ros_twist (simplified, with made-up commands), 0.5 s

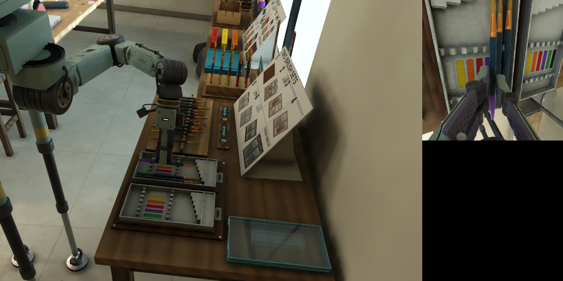R 541 -10 863, 0 -42 -91, 0 -91 42, 7. Base. Camera 661 -756 1517, 1 79 -61, 99 6 10

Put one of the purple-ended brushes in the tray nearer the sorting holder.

twist: {linear: {x: 0.000, y: -0.009, z: -0.027}, angular: {x: 0.00, y: 0.00, z: 0.00}}
gripper: {position: 0.000}
cmd_vel: {linear: {x: 0.000, y: 0.000}, angular: {z: 0.000}}
